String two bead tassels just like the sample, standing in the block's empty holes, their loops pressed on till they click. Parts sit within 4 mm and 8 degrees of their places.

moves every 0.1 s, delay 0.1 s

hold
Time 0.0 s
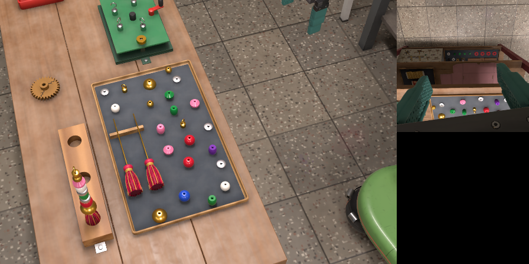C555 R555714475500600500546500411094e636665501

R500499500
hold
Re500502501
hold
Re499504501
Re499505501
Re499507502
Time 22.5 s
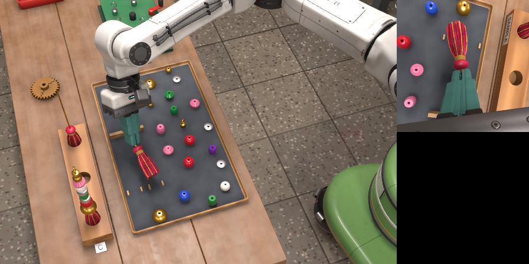C555 R461750415506590456427474436002e536686474

R491490496506489514500
R490490496506489514500
R490490496507489514500
R490491495507489514500
R489493495507490514500
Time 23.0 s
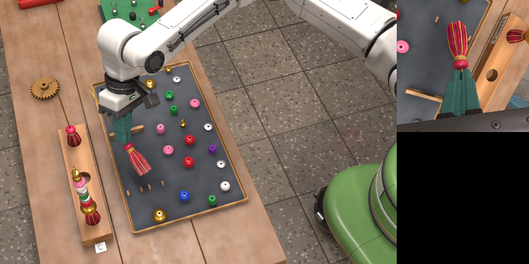C555 R456744413489594468453467418002e536680474

R488493495507490514500
R488494494507489514500e499492498
R488495495507489513500
R488496495507489513500
R488497494507489514500
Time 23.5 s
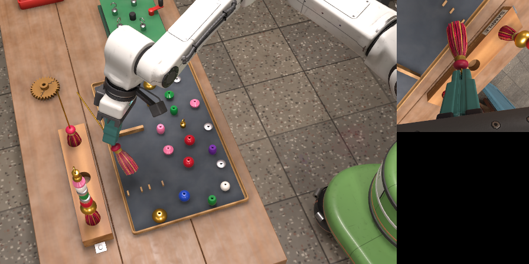C555 R450741410472593476476469408002e536677474

R487497493507489514500
R486498493506489514500
R486499493506490514500
R486501493507490514500
R485501491507489514500e497507498
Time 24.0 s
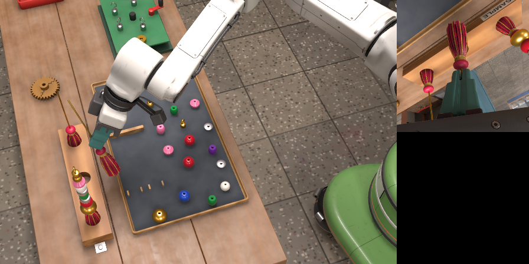C555 R443740407454586480502478402002e535679473

R485502492507489514500e497508498
R485501492507489514500
R486502492506489513500
R488501493505491511500
R492501495504494508500
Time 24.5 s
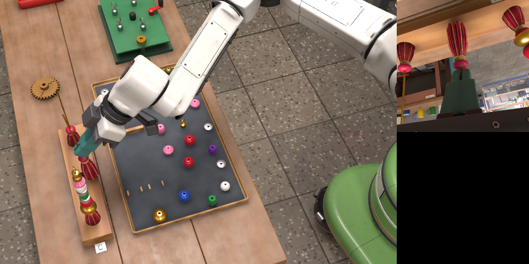C555 R435741402437575479526494404002e534684472

R496500497502497505500
hold
hold
hold
hold
R500502501
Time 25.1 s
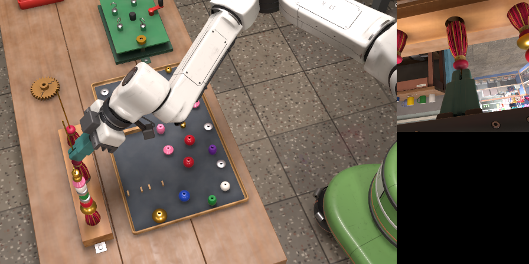C555 R432742401433570478531500405002e534688472

R500504501
R500505501
R500505500
R500505500
R501505500
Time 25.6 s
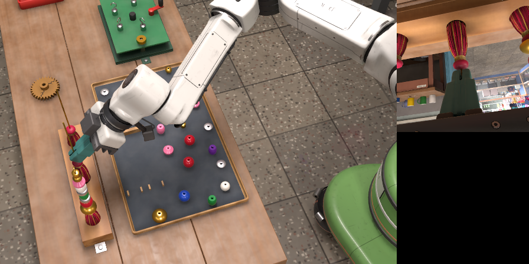C555 R432744401433570478531500405002e534689472

R501505500
R500505500
R500505500
R500505500
R500505500
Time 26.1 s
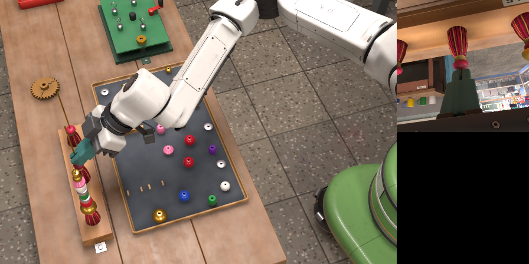C555 R432747401433571478531500405002e534692472

R500504500
R501504500e500499500
R500504500e499498499
R500502500e499502499
Re500502500
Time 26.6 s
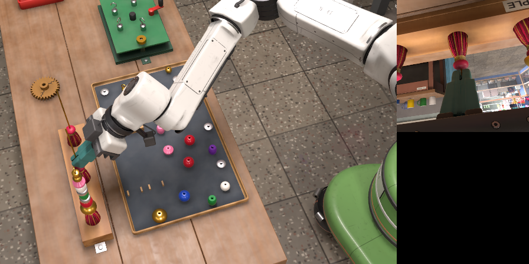C555 R432749401433571478531500405002e533693472

hold
hold
R500500500
hold
hold
hold
R500500500500500500514
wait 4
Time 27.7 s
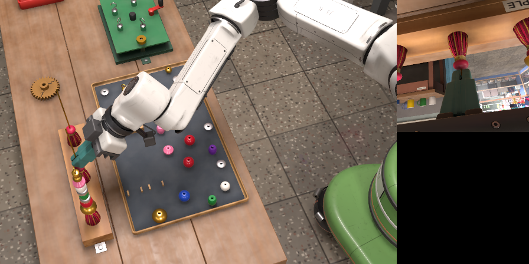C555 R432749401433570478531500405002e533693472

hold
R501499500
R506499502
R513499505500500500530
R521499511
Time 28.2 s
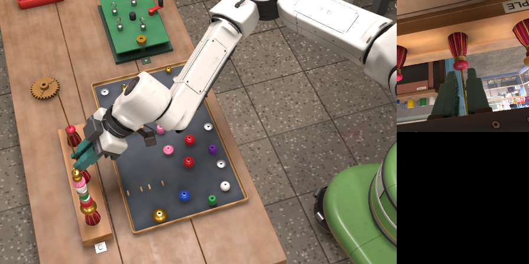C555 R433749401433570478531500405016e534693472

R528499519e522497522
R527502533500502499500
R522506544501503498500
R517510549501503498500
R516510550500502498500
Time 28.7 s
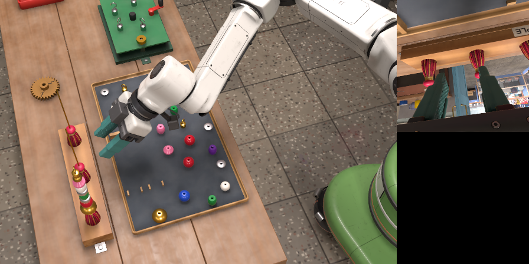C555 R446750415433571480529500404046e547692484

R516511551500502498500e530492520
R516511551501503498500
R516510551501503498500
R516510551500503498500
R516510552500503498500
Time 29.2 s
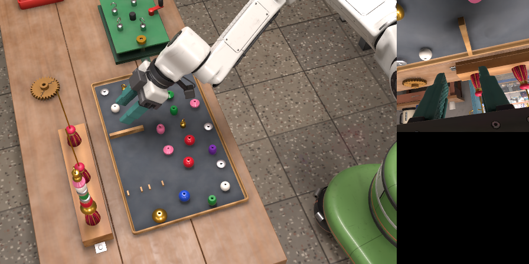C555 R454756442435574484524500403046e563690494

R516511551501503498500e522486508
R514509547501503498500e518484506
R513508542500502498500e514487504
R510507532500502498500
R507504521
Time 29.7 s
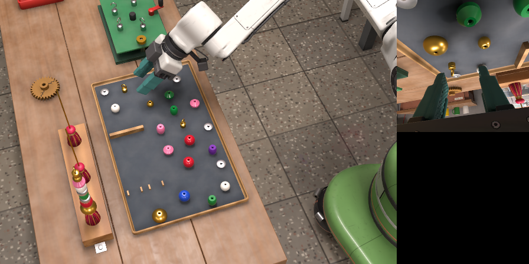C555 R462761468436576487520500402046e575684499

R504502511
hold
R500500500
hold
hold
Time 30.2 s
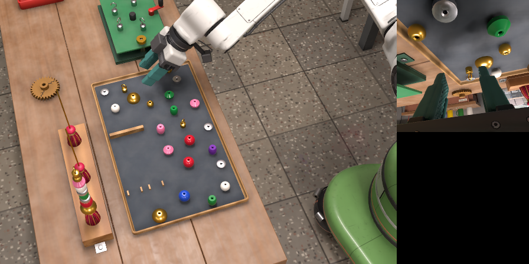C555 R464762474437577488519500402046e577682499

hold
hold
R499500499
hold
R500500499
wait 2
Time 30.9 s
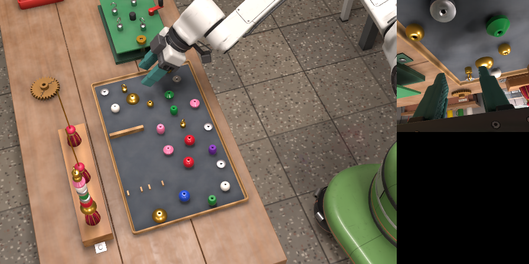C555 R463763474437577488519500402046e576682499

R497500497500504500500
R494500494500508500500
R491499491500512500500
R489499489500516500500
R488500488500518500500
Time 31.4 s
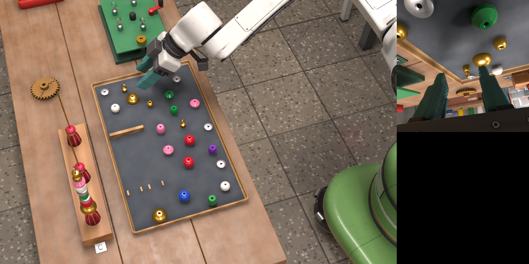C555 R461763471436577497505500400046e576689499

R488499488501518500500
R489498488501518501500e479514491
R489499488500517501500e478511490
R491500490500514500500e480510490
R494500493500510500500
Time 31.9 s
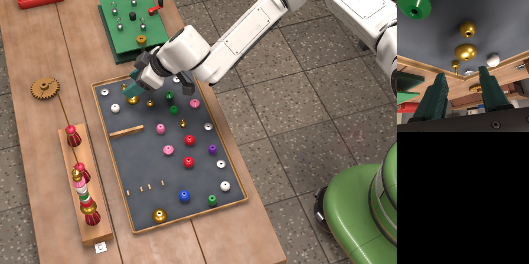C555 R455762464438577517473500404046e566699495

R497500497
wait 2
R501499500500500500500
hold
R500501500
R500507500
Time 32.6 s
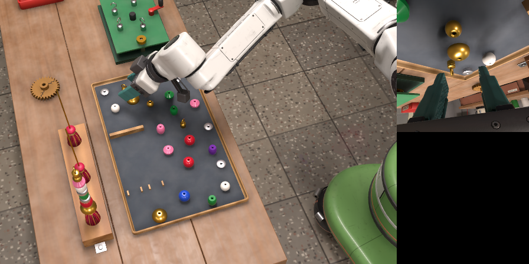C555 R454762463439577521467500406046e562701493

R501513500
R501516500
R501515500
R500510500
R500505500500500500485
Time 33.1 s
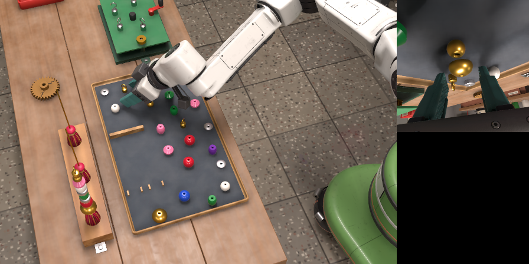C555 R454769463439577521467500406046e562706492

hold
R500501499
R500500500e498496500
Re498496500
hold
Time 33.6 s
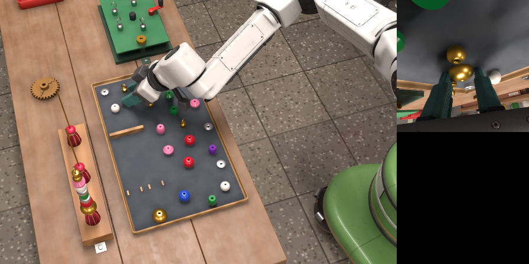C555 R454770463439577521467500406033e562707492

hold
R500500500500500500497
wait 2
R501499500
hold
R500496500
R500490500
R499479497
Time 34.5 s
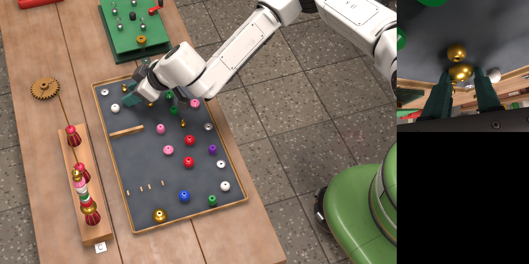C555 R454769463439577521467500406033e562706492

R499469494500499500500
R496464484500495500500e494472501
R494463473500491500500
R492464463500488499500
R491464460500487499500
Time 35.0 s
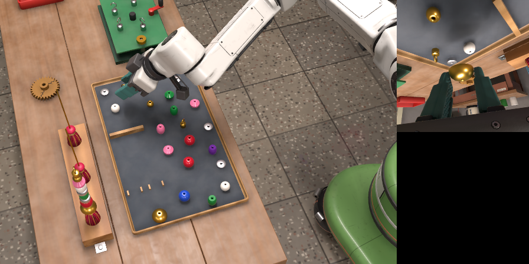C555 R451751452438577514478500402033e558693491

R491465460500487500500e485472491
R491466460500487500500
R492466460500487500500
R492465460500487500500
R492465460500487500500e485475486
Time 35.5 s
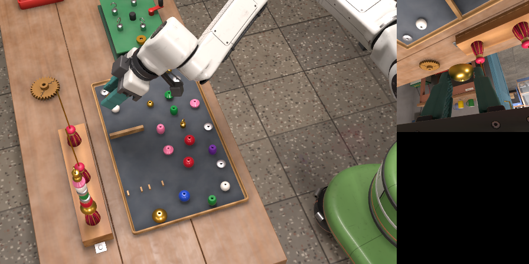C555 R447734433436577501500500400033e552682487

R491466460499487500500e486473485
R491466460499487500500
R491466460500487500500
R489471464500488500500
R485479471500490500500
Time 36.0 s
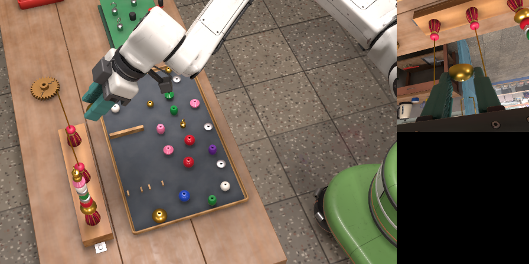C555 R442716411438577485524500403033e544669479

R480488478500494500500e482495481
R477494483e482496480
R478498488500499501500
R482500492
R489501496
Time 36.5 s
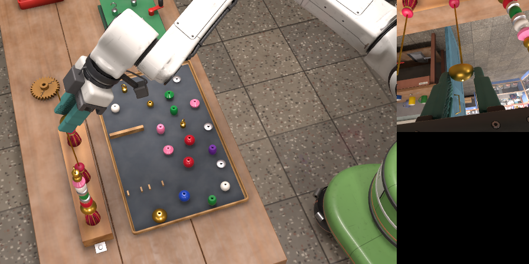C555 R431712401439577480531500405033e533667467

R495501499
hold
hold
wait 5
R502503500
R504506500
